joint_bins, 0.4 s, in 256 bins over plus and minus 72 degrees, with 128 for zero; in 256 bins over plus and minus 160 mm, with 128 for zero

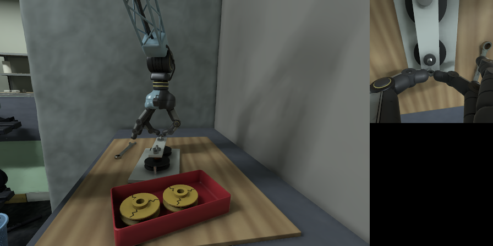R joints 6 55 48 103 -54 49 -96, 648 313 104, 0 0 -100, -97 26 0, 8, tips 0 -17 158, 30 99 174, 0 14 160, -30 102 173. Torso joints 541. Camera 629 -373 299, 16 96 -21, 99 -16 2

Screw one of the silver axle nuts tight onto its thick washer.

133 126 132 132 127 129 116 0 128 128 128 128 127 129 128 128 128 128 125 129 128
